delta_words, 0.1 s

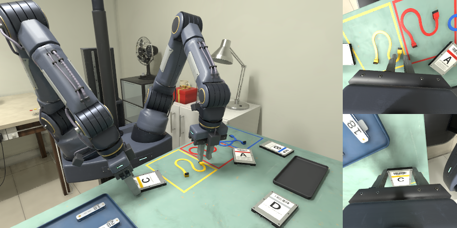R -120 396 499, 31 94 14, -40 0 92, 69. L 104 372 597, -6 99 16, 94 0 34, 20. Camera 1262, -1 35 94, 100 1 0

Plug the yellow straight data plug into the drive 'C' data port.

R right 0 tipaway 0 close 10 L left 1 down 15 away 4 tipaway 0
